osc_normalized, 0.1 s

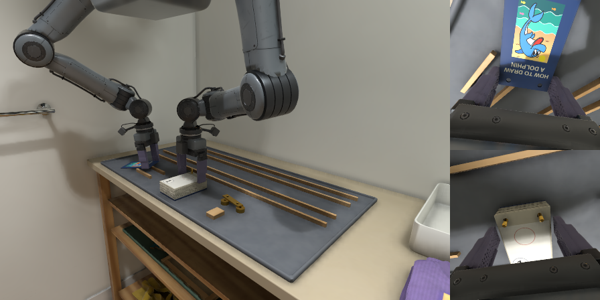R 121 10 53, -1 0 -100, 1 -100 0, 87. L 124 271 29, 6 -10 -99, 84 54 0, 79. Base. Camera -378 -634 372, 68 68 -28, 71 -71 1

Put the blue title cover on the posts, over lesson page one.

[0.000, 0.001, 0.024, 0.000, 0.000, 0.000, -1.00, 0.001, 0.000, 0.025, 0.012, 0.010, 0.000, -0.51, 0.000, 0.000, 0.000]
